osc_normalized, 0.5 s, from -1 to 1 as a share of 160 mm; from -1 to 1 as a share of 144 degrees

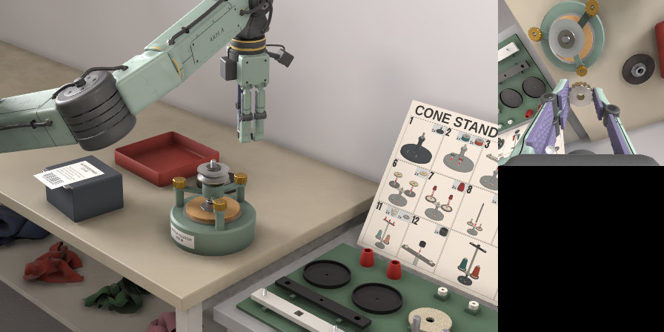R 605 -329 1000, 1 -1 -100, 44 90 -1, 34. Base. Camera -433 -1293 1571, 67 62 -42, 69 -73 2

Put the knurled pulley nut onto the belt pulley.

[-0.414, 0.062, -0.092, 0.001, -0.003, 0.112, 0.57, 0.000, 0.000, 0.000]
